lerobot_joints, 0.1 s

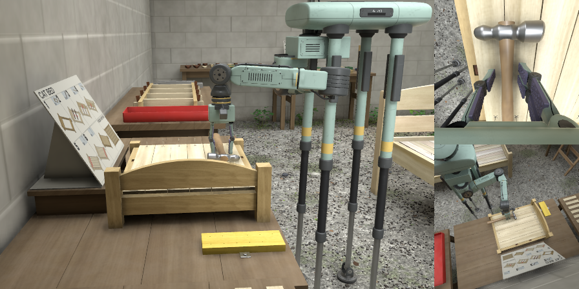R joints -104 96 84 116 -95 -94 78, 530 326 110, 0 6 -100, 100 0 0, 45. Torso joints 594. Base. Camera 646 1659 489, -7 -96 -26, -100 8 -1
{"j1.pos": -104.1, "j2.pos": 95.6, "j3.pos": 83.8, "j4.pos": 116.1, "j5.pos": -94.6, "j6.pos": -94.0, "j7.pos": 77.9, "grip.pos": 37, "t1.pos": 594.5, "forward.pos": 0.0, "left.pos": 0.0, "turn_left.pos": 0.0}

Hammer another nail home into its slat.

{"j1.pos": -104.1, "j2.pos": 95.4, "j3.pos": 83.6, "j4.pos": 115.8, "j5.pos": -95.0, "j6.pos": -94.1, "j7.pos": 78.2, "grip.pos": 4, "t1.pos": 594.4, "forward.pos": -0.2, "left.pos": 0.0, "turn_left.pos": 0.0}
